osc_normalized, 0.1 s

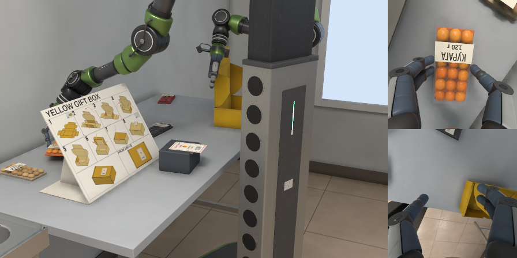R 282 -81 234, 21 1 -98, 69 -71 14, 93, tips 0 -56 146, 12 54 147, -12 55 147. L 476 503 46, -22 21 -95, 70 71 0, 65, tips 0 42 145, 12 -40 147, -12 -40 147. Base. Camera -1047 1213 632, 71 -63 -31, -67 -74 0

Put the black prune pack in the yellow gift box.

[0.024, 0.023, -0.026, -0.015, -0.062, 0.159, -0.49, 0.000, 0.000, 0.000, 0.000, 0.000, 0.000, 0.000, 0.000, 0.000, 0.004, 0.000, 0.036, 0.000, 0.000, 0.000, 0.20, 0.000, 0.000, 0.000, 0.000, 0.000, 0.000, 0.000, 0.000, 0.000, 0.000, 0.000, 0.000]
